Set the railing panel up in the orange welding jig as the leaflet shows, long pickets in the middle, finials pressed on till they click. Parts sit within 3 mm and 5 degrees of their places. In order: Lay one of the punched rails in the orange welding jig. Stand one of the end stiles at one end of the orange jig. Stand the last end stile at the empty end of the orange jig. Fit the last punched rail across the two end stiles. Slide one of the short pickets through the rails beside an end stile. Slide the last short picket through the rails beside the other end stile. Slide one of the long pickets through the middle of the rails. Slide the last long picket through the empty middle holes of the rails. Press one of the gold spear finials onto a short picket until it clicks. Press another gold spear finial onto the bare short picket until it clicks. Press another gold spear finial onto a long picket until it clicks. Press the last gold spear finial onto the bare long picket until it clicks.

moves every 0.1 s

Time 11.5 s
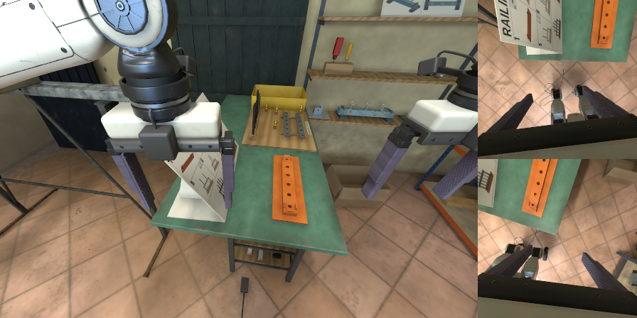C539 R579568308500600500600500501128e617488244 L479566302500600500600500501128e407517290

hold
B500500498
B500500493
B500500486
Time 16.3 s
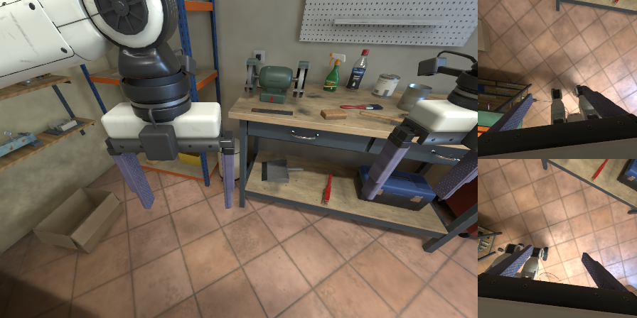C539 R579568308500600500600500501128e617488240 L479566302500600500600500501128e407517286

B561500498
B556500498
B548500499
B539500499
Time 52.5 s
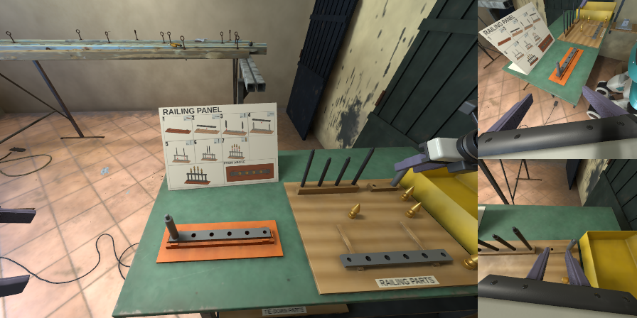C539 R630593356507582557599501486040e636540243 L414575288556571543561500421128e373544186

R538506526500508500500e493498523 Le500501499
R529505522501506499500
R519504516501504499500
R509501509
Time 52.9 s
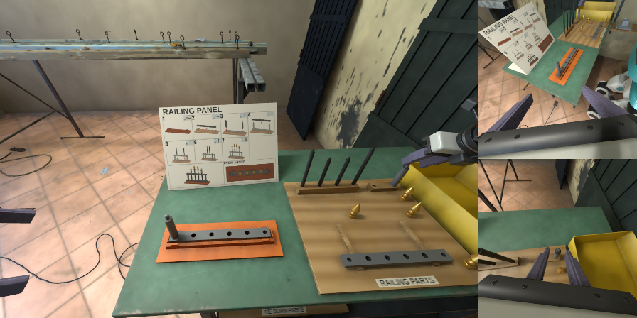C539 R641595365512582556598501479040e634540251 L414575288556571543561500421128e373544186

hold
hold
hold
hold
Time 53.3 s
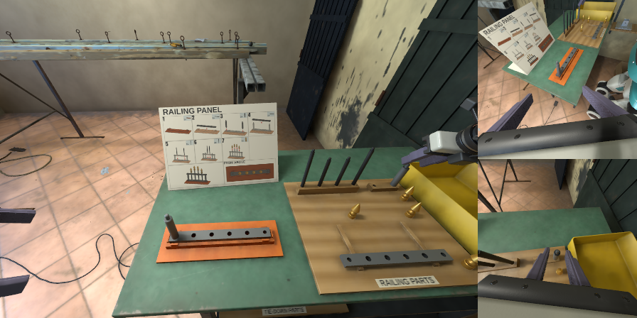C539 R641595365512582556598500479040e634540252 L414575288556571543561500421128e373544186

R501508503
R502515506
R502520508
R501521508
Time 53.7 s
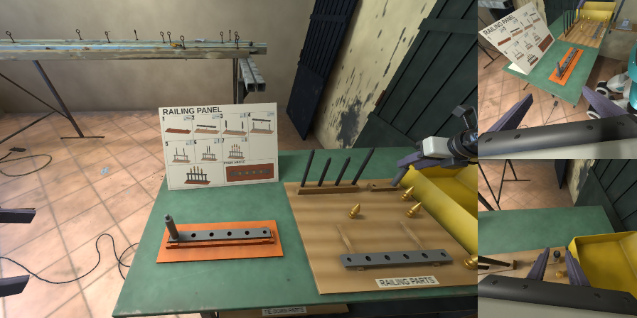C539 R642601368512582556598500479040e633541254 L414575288556571543561500421128e373544186

R501520507
R501517505
R500510503
hold
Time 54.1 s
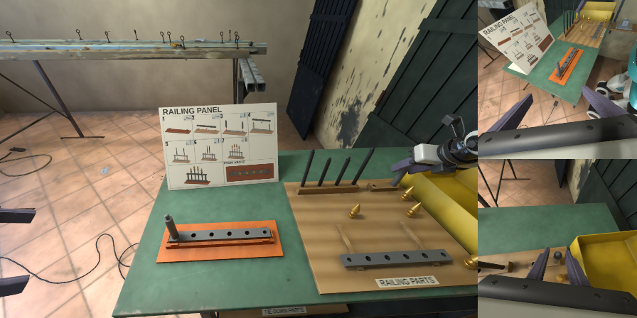C539 R642607369512582556598500479040e631543257 L414575288556571543561500421128e373544186

hold
R500500500500500500460
hold
hold
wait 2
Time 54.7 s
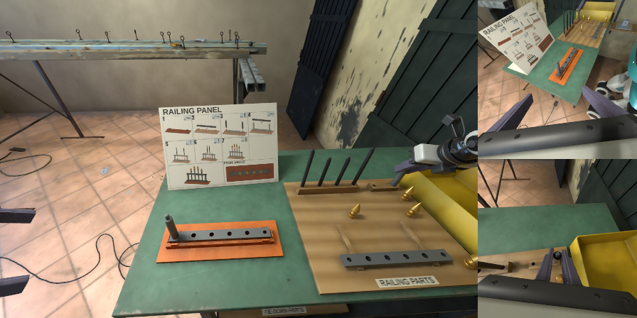C539 R643607369512582556598500479019e631543257 L414575288556571543561500421128e373544186

hold
R500500500
hold
hold
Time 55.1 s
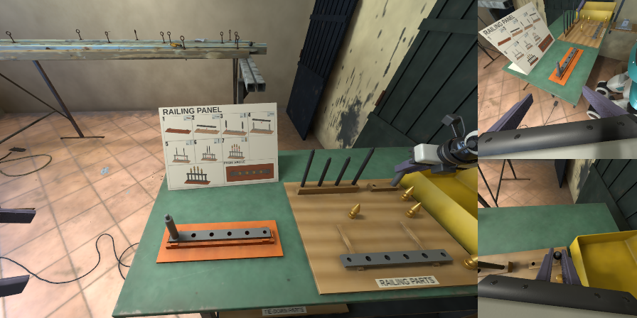C539 R643607369512582556598500479019e631543257 L414575288556571543561500421128e373544186

R500491500
R499482500
R493475498500499500500
R483474494500497500500
